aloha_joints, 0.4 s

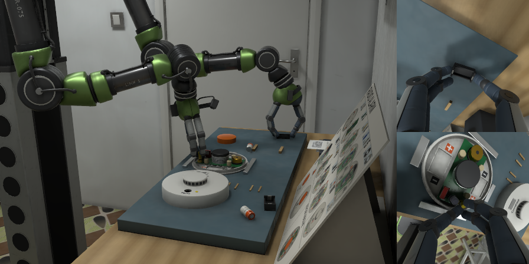R joints -31 -1 104 20 -98 89, 427 -21 65, 28 -23 -93, 50 -79 34, 0, tips 0 -8 145, 12 10 146, -12 3 145. L joints 8 15 81 -1 -59 -164, 613 271 47, -3 -18 -98, 93 35 -9, 36, tips 0 27 146, 12 -27 147, -12 -25 147. Torso joints 761. Base. Camera 798 -1022 431, -33 90 -28, 94 33 -3
[0.135, 0.255, 1.409, -0.012, -1.038, -2.856, 0.29, 0.000, 0.027, 0.146, 0.012, -0.027, 0.147, -0.012, -0.025, 0.147, -0.547, -0.019, 1.819, 0.354, -1.705, 1.557, 0.00, 0.000, -0.008, 0.145, 0.012, 0.010, 0.146, -0.012, 0.003, 0.145, 0.761, 0.000, 0.000, 0.000]

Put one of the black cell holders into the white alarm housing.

[0.135, 0.254, 1.409, -0.012, -1.036, -2.856, 0.15, 0.000, 0.019, 0.144, 0.012, -0.019, 0.145, -0.012, -0.021, 0.146, -0.551, -0.018, 1.812, 0.359, -1.701, 1.562, 0.00, 0.000, -0.004, 0.144, 0.012, 0.004, 0.144, -0.012, 0.003, 0.145, 0.761, 0.000, 0.000, 0.000]
